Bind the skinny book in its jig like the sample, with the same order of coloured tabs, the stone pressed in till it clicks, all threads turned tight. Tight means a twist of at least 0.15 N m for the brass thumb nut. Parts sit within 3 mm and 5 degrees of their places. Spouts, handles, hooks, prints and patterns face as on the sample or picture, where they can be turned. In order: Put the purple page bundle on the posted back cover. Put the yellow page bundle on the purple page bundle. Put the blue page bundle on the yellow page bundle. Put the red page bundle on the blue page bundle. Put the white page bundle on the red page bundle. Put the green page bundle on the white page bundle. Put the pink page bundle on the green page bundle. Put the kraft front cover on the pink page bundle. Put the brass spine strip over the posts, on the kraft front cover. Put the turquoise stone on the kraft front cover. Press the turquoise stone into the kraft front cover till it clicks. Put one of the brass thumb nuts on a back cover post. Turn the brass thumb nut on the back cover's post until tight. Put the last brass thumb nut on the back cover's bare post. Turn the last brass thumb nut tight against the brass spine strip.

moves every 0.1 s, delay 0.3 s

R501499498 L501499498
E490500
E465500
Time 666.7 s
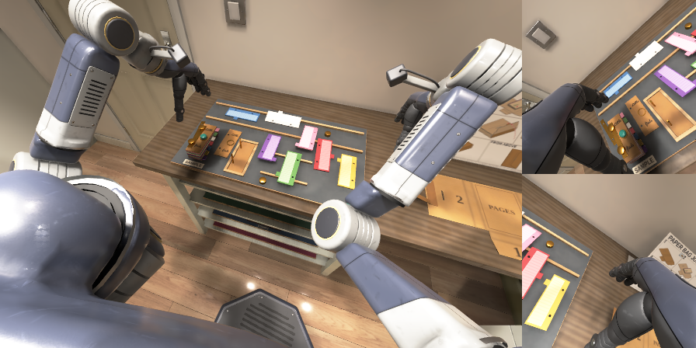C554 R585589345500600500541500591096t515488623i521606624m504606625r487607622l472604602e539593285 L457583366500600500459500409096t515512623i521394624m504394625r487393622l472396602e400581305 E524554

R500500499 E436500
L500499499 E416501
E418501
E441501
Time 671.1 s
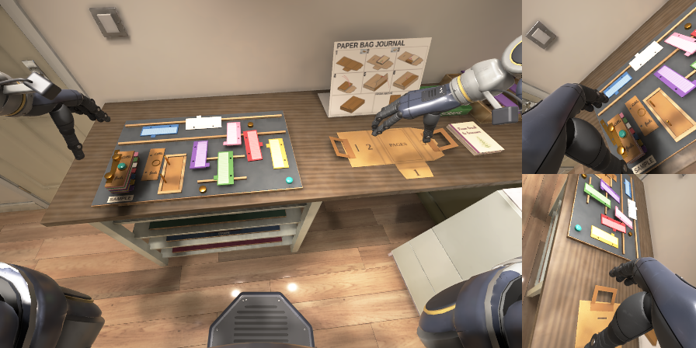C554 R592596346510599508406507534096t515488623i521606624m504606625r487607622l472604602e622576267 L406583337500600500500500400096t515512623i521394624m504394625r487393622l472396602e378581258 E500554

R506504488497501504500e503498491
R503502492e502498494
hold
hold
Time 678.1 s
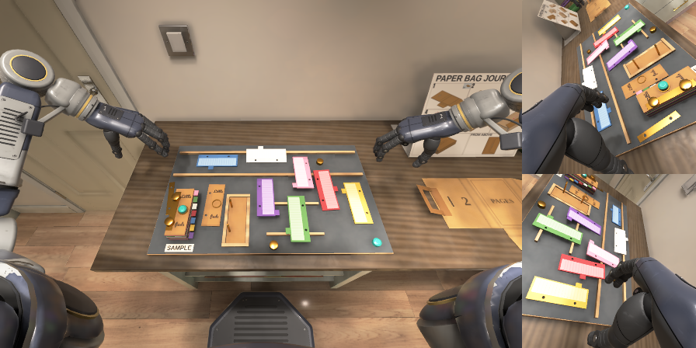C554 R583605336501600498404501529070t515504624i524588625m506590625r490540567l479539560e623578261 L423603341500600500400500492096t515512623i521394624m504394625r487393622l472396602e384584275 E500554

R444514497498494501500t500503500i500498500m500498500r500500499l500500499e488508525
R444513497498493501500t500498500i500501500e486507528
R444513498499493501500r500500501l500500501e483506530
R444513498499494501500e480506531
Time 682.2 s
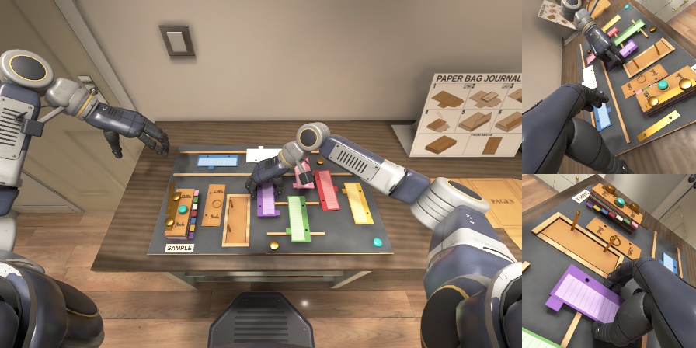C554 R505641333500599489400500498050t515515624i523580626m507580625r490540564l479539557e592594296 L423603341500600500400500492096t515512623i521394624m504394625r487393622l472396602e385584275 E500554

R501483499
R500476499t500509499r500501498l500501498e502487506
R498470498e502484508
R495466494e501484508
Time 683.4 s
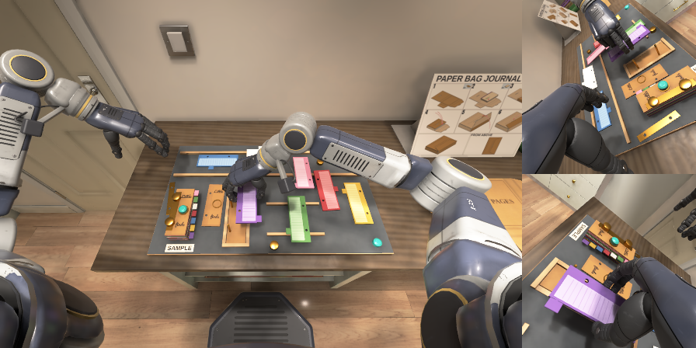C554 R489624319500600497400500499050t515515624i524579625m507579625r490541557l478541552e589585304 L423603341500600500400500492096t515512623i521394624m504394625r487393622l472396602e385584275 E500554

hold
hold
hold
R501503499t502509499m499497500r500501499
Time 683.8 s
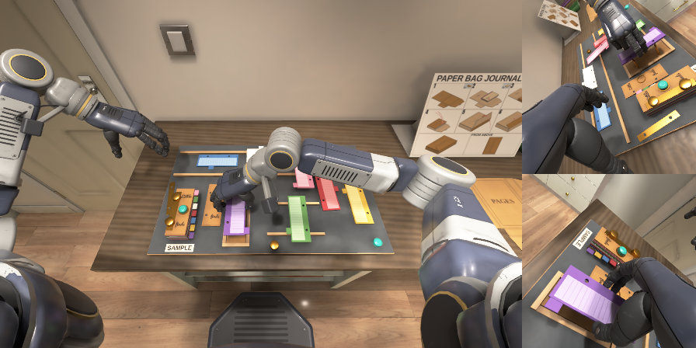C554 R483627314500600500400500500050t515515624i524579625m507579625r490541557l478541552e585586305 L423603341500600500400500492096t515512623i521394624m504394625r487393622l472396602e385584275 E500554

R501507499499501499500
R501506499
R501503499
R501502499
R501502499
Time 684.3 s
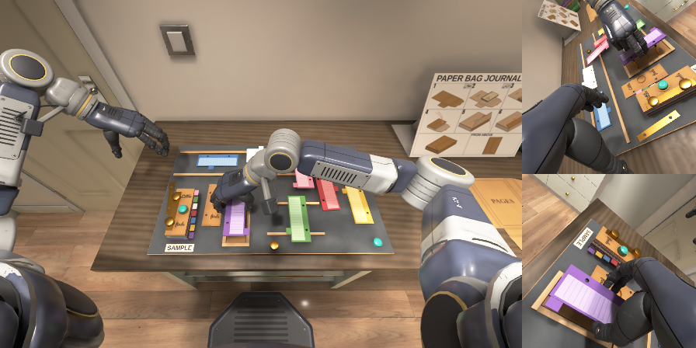C554 R483629314501600499400501500050t515515624i524579625m506579625r490542556l478541552e585587305 L423603341500600500400500492096t515512623i521394624m504394625r487393622l472396602e385584275 E500554

hold
Rt500508499
hold
hold
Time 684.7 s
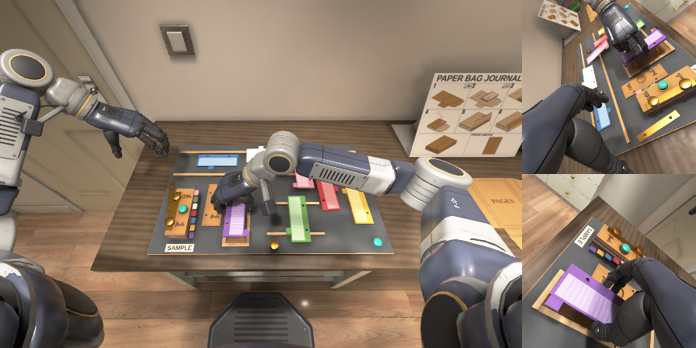C554 R483630314501600499400501501050t516515624i524579625m506579625r490542556l478541552e585587305 L423603341500600500400500492096t515512623i521394624m504394625r487393622l472396602e385584275 E500554

R501497499
R501496499501499500500
R501496499502498500500
hold
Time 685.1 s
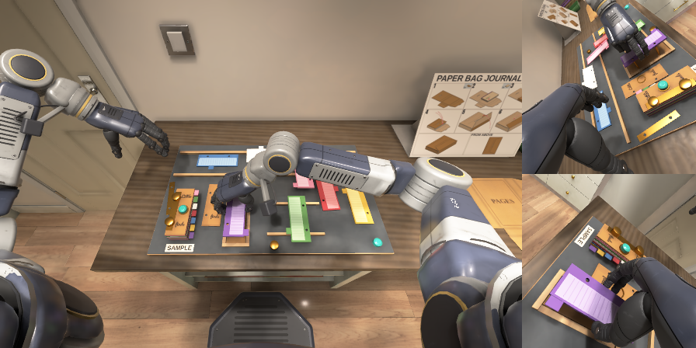C554 R483630314501600499400501501050t515515624i524579625m506579625r490542556l478541552e585587305 L423603341500600500400500492096t515512623i521394624m504394625r487393622l472396602e385584275 E500554

R501500499501499501500
R502501499
R502502499
R501502499
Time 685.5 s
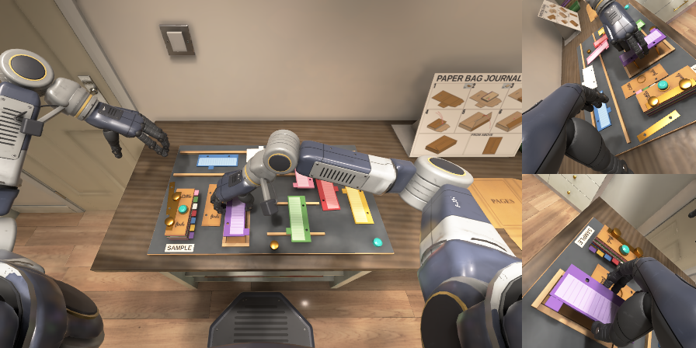C554 R483629315501600500400501499050t515515624i524579625m506579625r490542556l478541552e585587305 L423603341500600500400500492096t515512623i521394624m504394625r487393622l472396602e385584275 E500554

hold
hold
R501500498t499508499
hold
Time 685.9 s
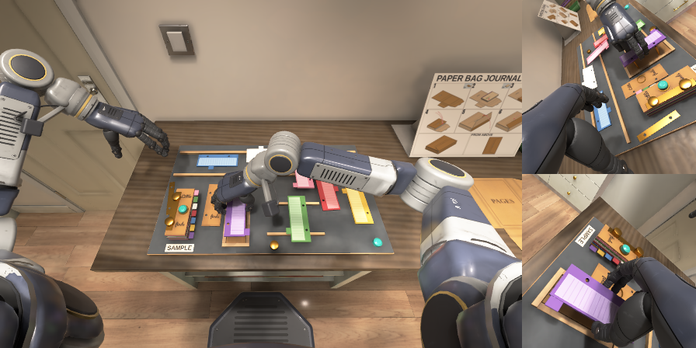C554 R483630315501600501400501498050t515515624i524579625m506579625r490542556l478541552e585587304 L423603341500600500400500492096t515512623i521394624m504394625r487393622l472396602e385584275 E500554

hold
hold
R501501499501501500500
R501502499
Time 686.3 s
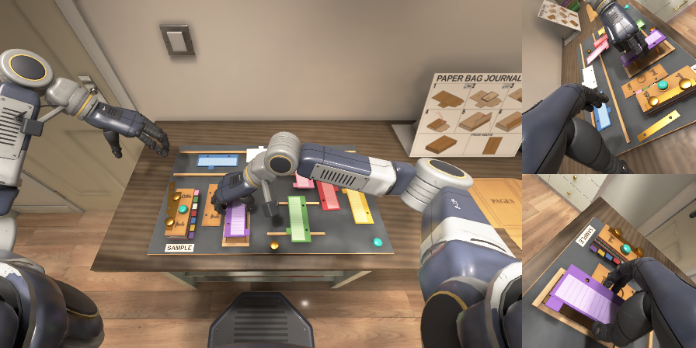C554 R483630314501600501400501498050t514515624i524579625m506579625r490542556l478541552e585588304 L423603341500600500400500492096t515512623i521394624m504394625r487393622l472396602e385584275 E500554

R501502498
R501502499
R501502499
R501503499
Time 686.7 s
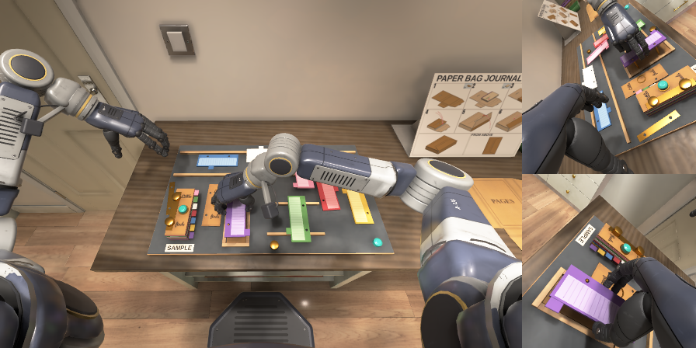C554 R483631314501600501400501499050t514515624i524579625m506579625r490542556l478541552e585588304 L423603341500600500400500492096t515512623i521394624m504394625r487393622l472396602e385584275 E500554

R501506499
R501509499
R501511499
R501512499e501504497
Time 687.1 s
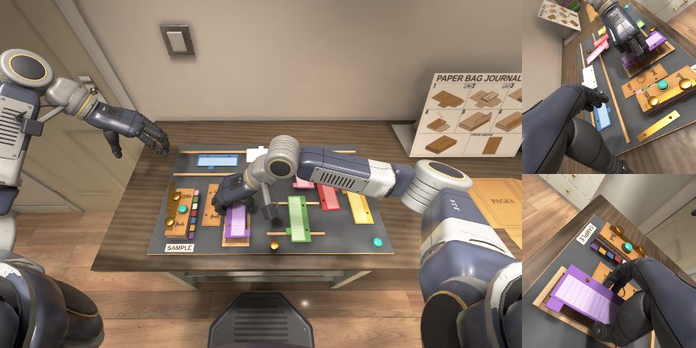C554 R483632314501600501400501499050t514515624i524579625m506579625r490542556l478541552e585589303 L423603341500600500400500492096t515512623i521394624m504394625r487393622l472396602e385584275 E500554

R501512499e501504497
R501510499t502508499m500496499e500504498
R501506499500501500500e500502499
hold
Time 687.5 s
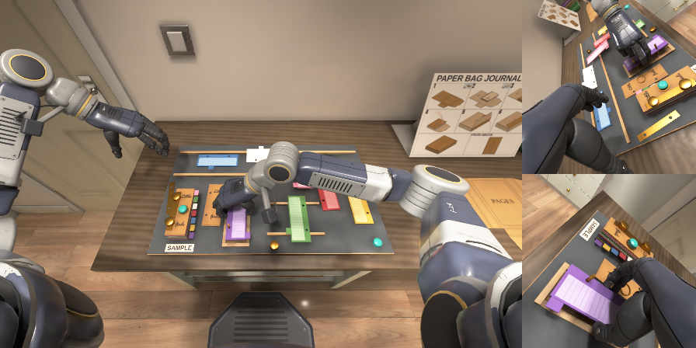C554 R483637314501600501400501499050t514515624i524579625m506579625r490542556l478541552e585591302 L423603341500600500400500492096t515512623i521394624m504394625r487393622l472396602e385584275 E500554

R501501499500500500500
hold
Rt500507500i500497500m500497500
Rt500502500i500499500m500499500
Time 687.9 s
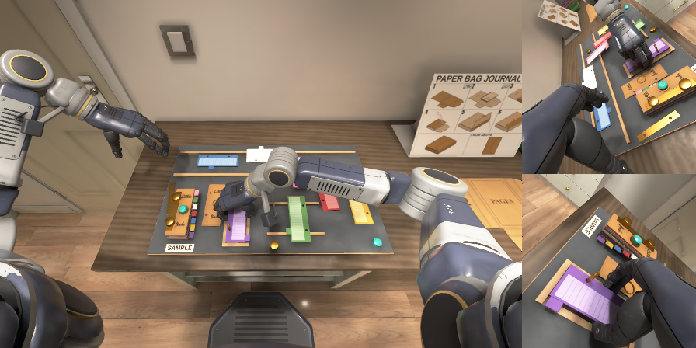C554 R483640315500600502400500500050t515514624i524579625m506579625r490542556l478541552e585592302 L423603341500600500400500492096t515512623i521394624m504394625r487393622l472396602e385584275 E500554

R501500499t500499500i500501500m500501500
Rt500498500i500502500m500502500
Rt500497500i500503500m500504500
Rt500496500i500504500m500504500
Rt500496500i500504500m500504500r500500504l500500502
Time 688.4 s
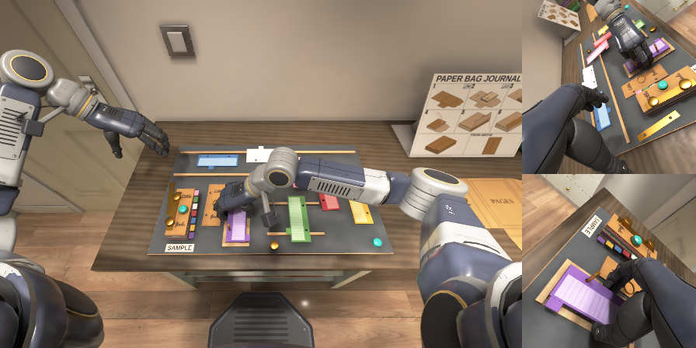C554 R483640314500600502400500500052t515513624i524580625m506580625r490542556l478541552e585592302 L423603341500600500400500492096t515512623i521394624m504394625r487393622l472396602e385584275 E500554

Ri500503500r500499505l500499503
R501500500r500498510
Rr500499509l501497504
Rr500500509l501498503
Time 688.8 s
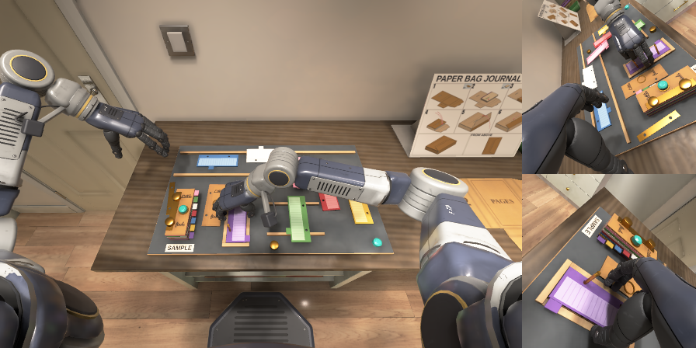C554 R483640314500600502400500500061t515509624i524584625m506585625r490542558l478541553e585592302 L423603341500600500400500492096t515512623i521394624m504394625r487393622l472396602e385584275 E500554

R501500500l501499503
R501498500
R501492501r500500502l500500501
R501484500r500501501l500500501
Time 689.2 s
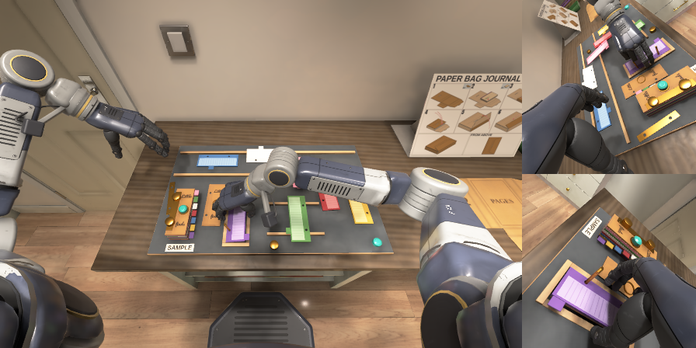C554 R483639314500600502400500500062t515508624i524585625m506585625r490540568l479538557e585592302 L423603341500600500400500492096t515512623i521394624m504394625r487393622l472396602e385584275 E500554

R501475499r500501498
R501470498r500501497
R501473498r500500498
R501480498r500500498
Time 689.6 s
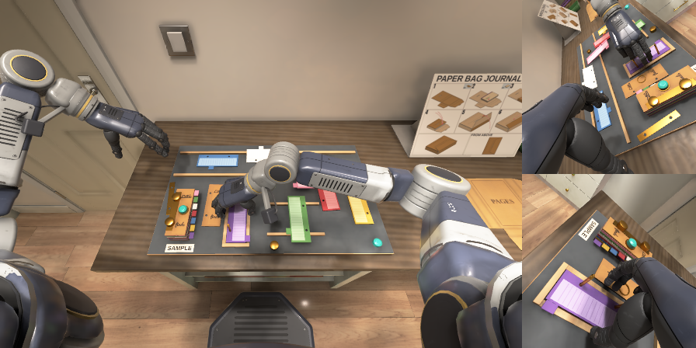C554 R484635314501600502400501500062t515508624i524585625m506585625r490540571l479538559e585590302 L423604341500600500400500492096t515512623i521394624m504394625r487393622l472396602e385584275 E500554

R501489499
Rr500499498e500495502
hold
hold
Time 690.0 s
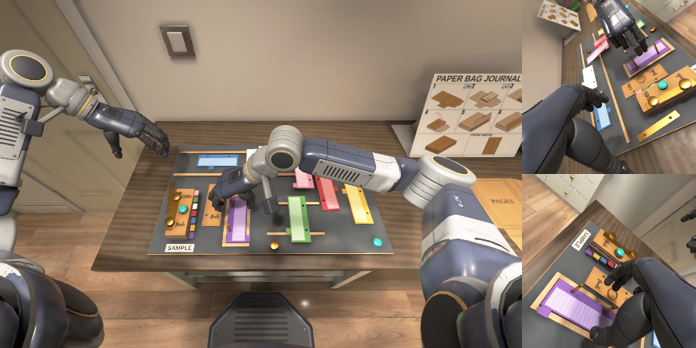C554 R484625314500600502400500500062t515508624i524585625m506585625r490541568l479539559e585586305 L423603341500600500400500492096t515512623i521394624m504394625r487393622l472396602e385584275 E500554

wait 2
Rt500499500i499502500
Rt500495501i498507501m499488496
Rt500488501i495513501m499470481
Rt501483499i494515499m500464463
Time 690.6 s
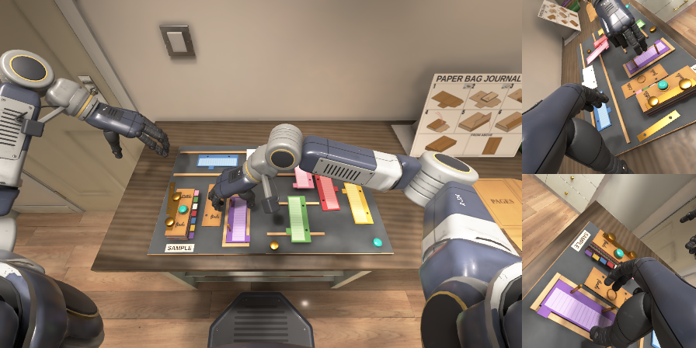C554 R484624314501600501400501500062t515508624i524585625m506585625r490540566l479539559e585584306 L423603341500600500400500492096t515512623i521394624m504394625r487393622l472396602e385584275 E500554

Rt501485498i494512497m501473461
Rt500491498m501488473
hold
Rm500498493
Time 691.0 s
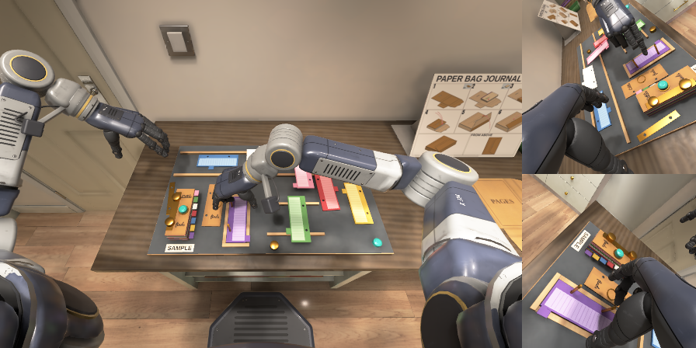C554 R484625314501600501400501500067t515494625i518601625m505550597r490540566l479539559e585584305 L423604341500600500400500492096t515512623i521394624m504394625r487393622l472396602e385584275 E500554

Rm500500495
Rt500501500i500498501
R506500500t500509501i499484501
R514500501t500512501i500482497
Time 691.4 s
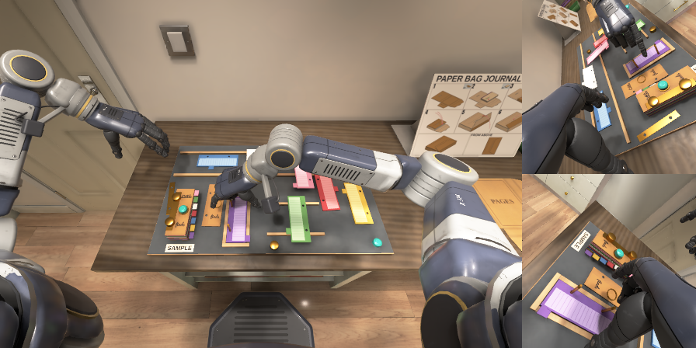C554 R484625314501600501400501500072t515488623i516605623m506543577r490540566l479539559e585584305 L423603341500600500400500492096t515512623i521394624m504394625r487393622l472396602e385584275 E500554

R527500502t500514500i500486495
R541499504t500512494i500494493
R551499505t500510492i499498497e539502470
R557500506t500506500i500495498m500500498r500500499l500501499e539501465
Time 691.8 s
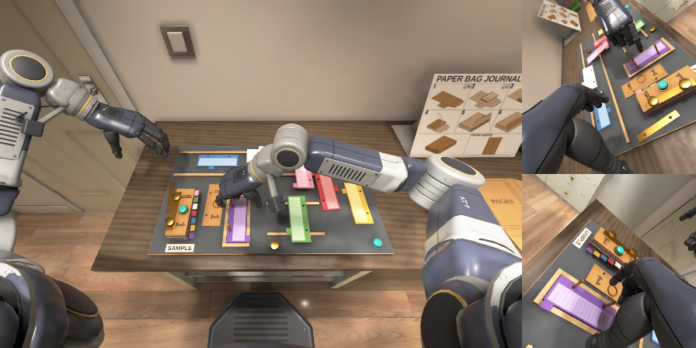C554 R490625315500600502400500500051t515500624i515587622m506544574r490540566l479539559e591585302 L423604341500600500400500492096t515512623i521394624m504394625r487393622l472396602e385584275 E500554

R559500506499500500500t500497504i500499497m501500500r500501500l500501501e536502461
R559500506t500500499m500500501r500500501e531502460
R558500507t500502495i500501500m500500501r500500501e526500462
R558500507t500507495i501497501m500500498r500500498l501500499e521499464
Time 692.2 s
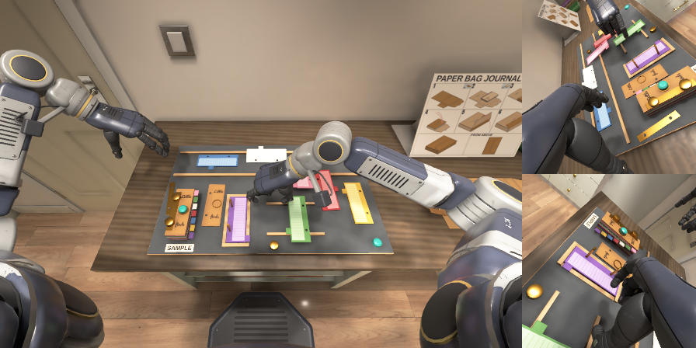C554 R510625318500600502400500500039t515509620i515583618m506544573r490540566l479539559e603586291 L423603341500600500400500492096t515512623i521394624m504394625r487393622l472396602e385584275 E500554

R559500507t499501496i500499500m500500499r500500499l501500500e517498467
R559500507t500501501i500497499r500500499l500500499e514497470
R559500507t500502501i500496498m500500497r500500497l500500497e511496474
R559500507t500499498i500502499m500500501r500500501l500500501e509495478
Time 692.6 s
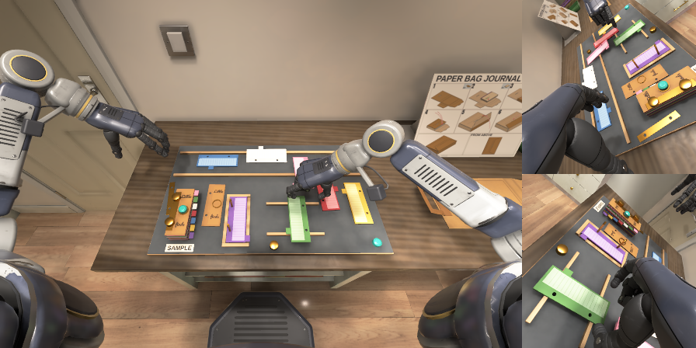C554 R535625321500600501400500500036t515512617i516582617m506544573r490540565l479539559e615587273 L423603341500600500400500492096t515512623i521394624m504394625r487393622l472396602e385584275 E500554

R556503506499500500500t500500499i500501500r500500501l500500501e506496484
R552507506t500498497i500504500r500500502e503499489
R540517504e501502493
R524528502t500499498e497509496
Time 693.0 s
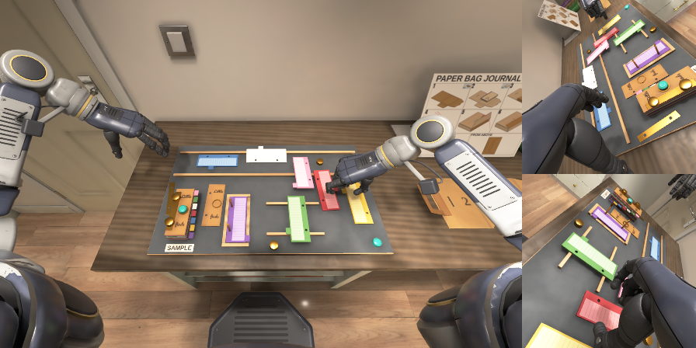C554 R561625324499600501400499500035t515512616i515581615m506543573r490540565l479539559e620586261 L423603341500600500400500492096t515512623i521394624m504394625r487393622l472396602e385584275 E500554

R510529501e495511500
R502524500e496509500
R499515499
hold
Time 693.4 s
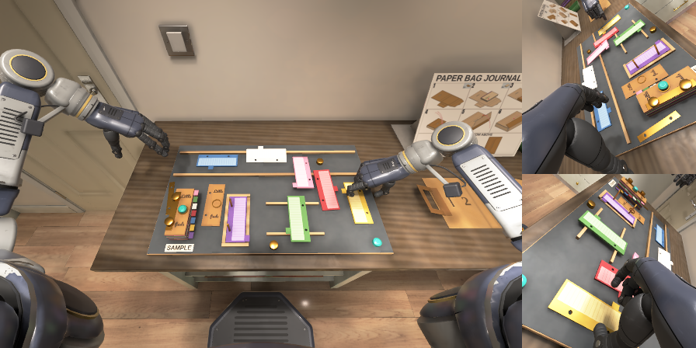C554 R575634326499600500400499500038t515511614i515583615m506543574r490540566l479539559e621587256 L423603341500600500400500492096t515512623i521394624m504394625r487393622l472396602e384584275 E500554

R500501499
R500500499
hold
hold
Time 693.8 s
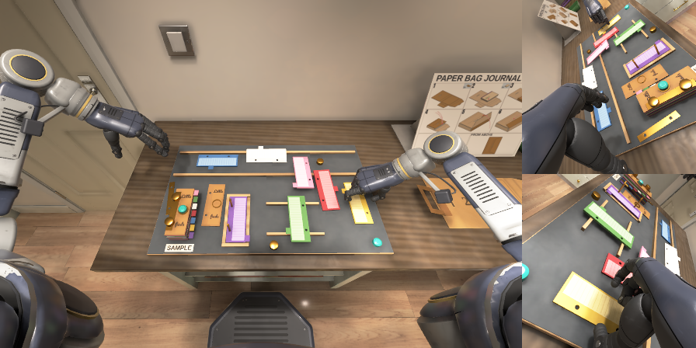C554 R576639326499600500400499500038t515511614i515583615m506543574r490540566l478539559e620590256 L423603341500600500400500492096t515512623i521394624m504394625r487393622l472396602e385584275 E500554

hold
R499499499
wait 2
R500501499
R500505499
R501509499500499500500
R501510499
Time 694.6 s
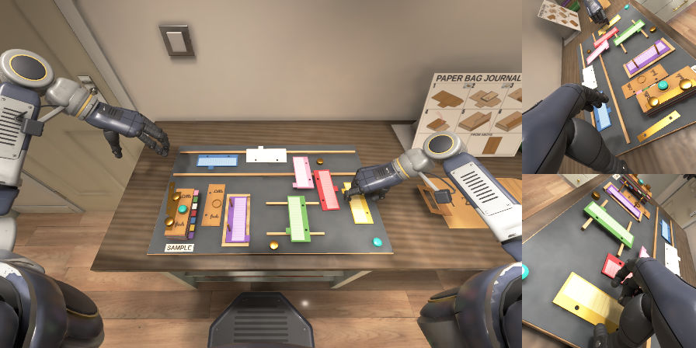C554 R575639326500600500400500500038t515511614i515583615m506543574r490540566l478539559e620590256 L423603341500600500400500492096t515512623i521394624m504394625r487393622l472396602e385584275 E500554

R500510499
R500509500
R500508499
R500506499
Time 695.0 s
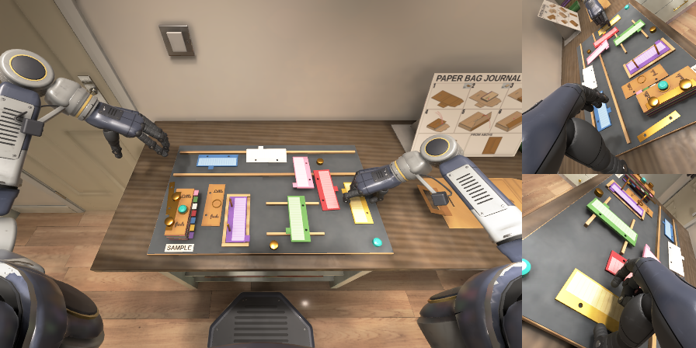C554 R576643326500600500400500499038t515511614i515583615m506543574r490540566l479539559e619592256 L423603341500600500400500492096t515512623i521394624m504394625r487393622l472396602e384584275 E500554

hold
hold
Rt500503497i500496494
R500506499t501505494i501495493
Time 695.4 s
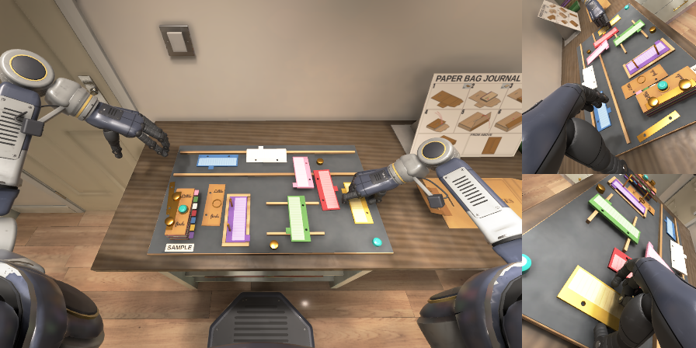C554 R576645327500600500400500499038t515511613i515583615m506543574r490540566l478539559e618593256 L423603342500600500400500492096t515512623i521394624m504394625r487393622l472396602e385584275 E500554

Ri501495494
Rt501504496i501496498
Rt500501500i500499500
R499500498t499503500i500497500m500500499r500500499l500500499
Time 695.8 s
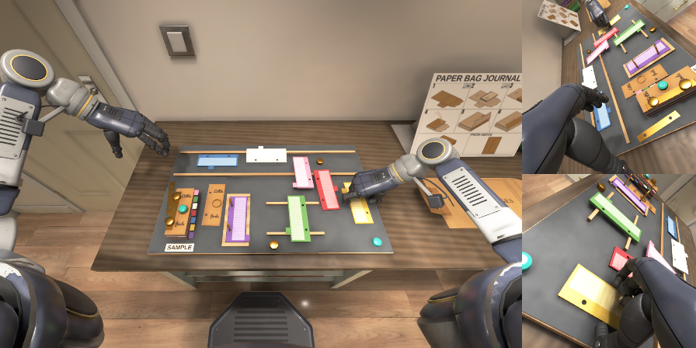C554 R576645326500600500400500499034t516513610i516579609m506543574r490540566l479539559e618593256 L423603342500600500400500492096t515512623i521394624m504394625r487393622l472396602e385584275 E500554

Rt499504500i500496499m500500497r500500497l500500498
Rl501500497
R501500499m500500497r500500497
R501496499m500500497r500500497l501501498
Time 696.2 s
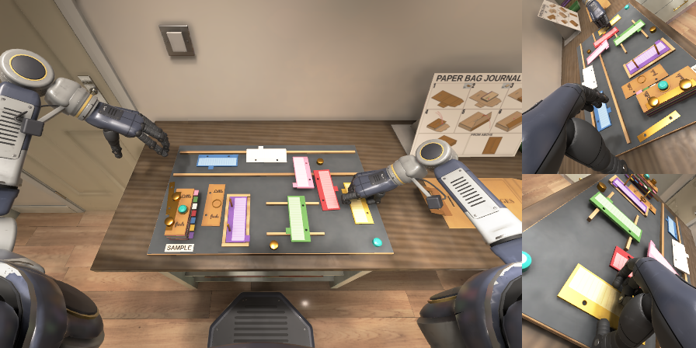C554 R575646326500600500400500499030t516516608i516578608m506544574r490540565l478539559e618593256 L423603341500600500400500492096t515512623i521394624m504394625r487393622l472396602e385584275 E500554

R500490499m500500497r500501498l500501498
R500481499t501504499i501495499m500500497r500501498e505489502
R497475500
R485479502500497500500t501506499i501494499m500500497r500501498l500500498
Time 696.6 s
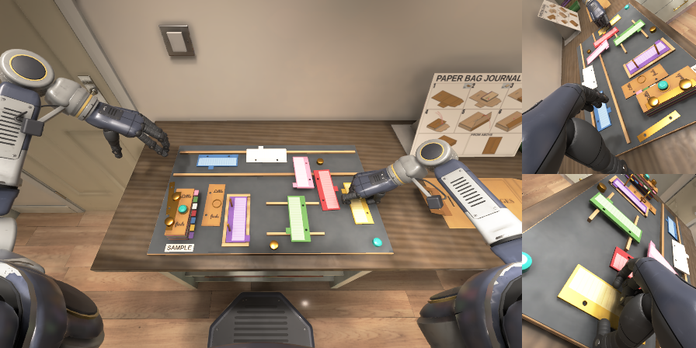C554 R575645326500600500400500499030t515516608i516578608m506544569r490540561l479540556e618593256 L423603341500600500400500492096t515512623i521394624m504394625r487393622l472396602e385584275 E500554

R470487504500494500500
R461494506500492500500t500507498i501493498m500501497r500501497l500501498e493498528
R458498507500492500500e491498530
R457499507500492500500e488499532
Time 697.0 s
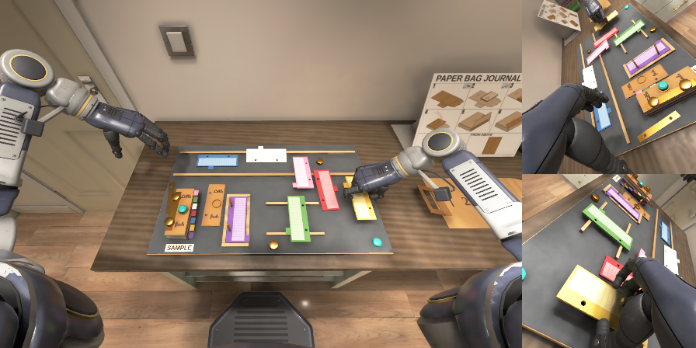C554 R573637327500600500400500498030t516516608i516578608m506544567r490541560l479541554e619589258 L423603341500600500400500492096t515512623i521394624m504394625r487393622l472396602e384584275 E500554

R458499506501491500500m500501499r499501498l500501499e486500532
R458499507501491500500e483500533
R458500507500492501500e481499533
R458500507500492501500
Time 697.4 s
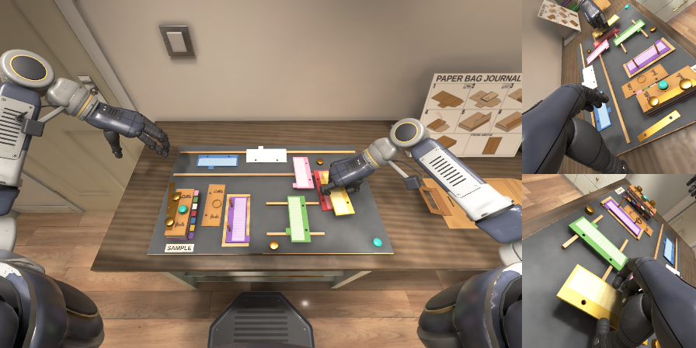C554 R555636330500600499401500485030t517516608i516578608m506545564r490542557l478541552e616589270 L423603341500600500400500492096t515512623i521394624m504394625r487393622l472396602e385584275 E500554

R458500507501491500500
R458499507501491500500
R458499506500491500500e471496531
R458499506500492500500e469494530
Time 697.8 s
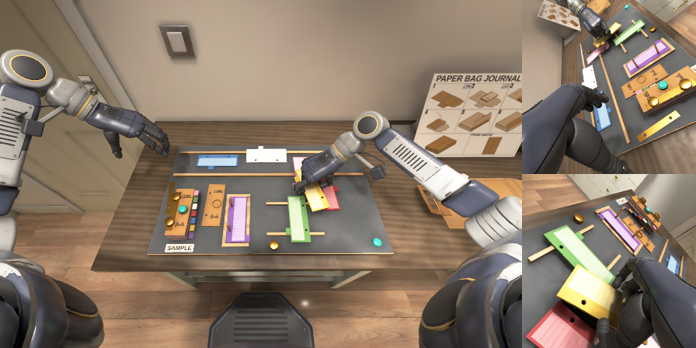C554 R537636333500600499404500473030t517516608i516578608m506545563r490543556l478542551e608588284 L423603341500600500400500492096t515512623i521394624m504394625r487393622l472396602e385584275 E500554

R458499506501492501500e467494528
R459501506501492501500
R463503506500492500500
R477509503500495500500
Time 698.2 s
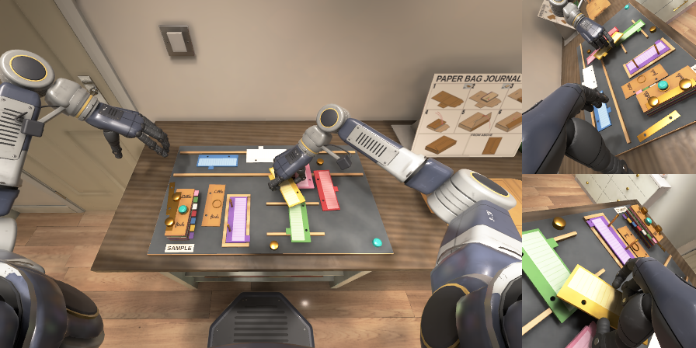C554 R516636337500600500409500459030t517517607i516578608m506545563r490543556l478542551e592586301 L423604341500600500400500492096t515512623i521394624m504394625r487393622l472396602e385584275 E500554

R491514501
R499515499
R501511498
R502505499
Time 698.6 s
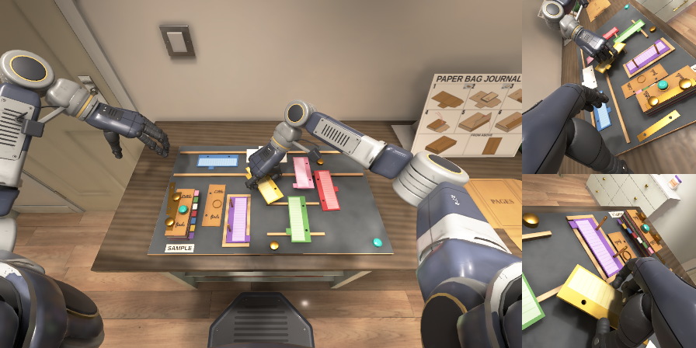C554 R503638339500600499413500450030t517517607i516578608m506545563r490543556l478542551e582586306 L423604341500600500400500492096t515512623i521394624m504394625r487393622l472396602e385584274 E500554

hold
hold
hold
hold
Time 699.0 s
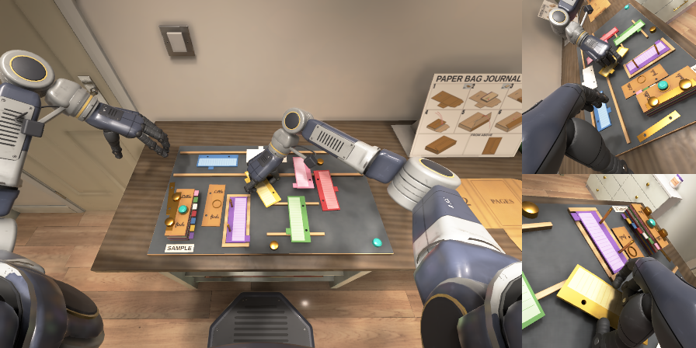C554 R502643339500600500413500450030t517517607i516578608m506545563r490543556l478542551e581589306 L423604341500600500400500492096t515512623i521394624m504394625r487393622l472396602e385584275 E500554

hold
hold
R502499498
hold
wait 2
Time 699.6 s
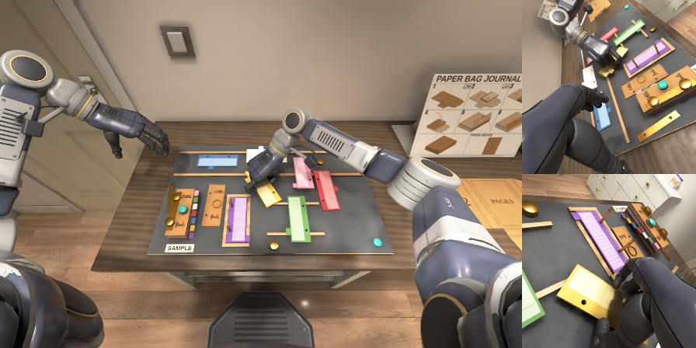C554 R503643340500600500413500450030t517517607i516578608m506545563r490543556l478542551e581589305 L423604341500600500400500492096t515512623i521394624m504394625r487393622l472396602e385584274 E500554

R500498499t499503500i500496499
R500496499t501500500i500499500
R501494499t500499500i500502501
R501492499t500497501i500503503e501493503
R501489499t498495504i499505506
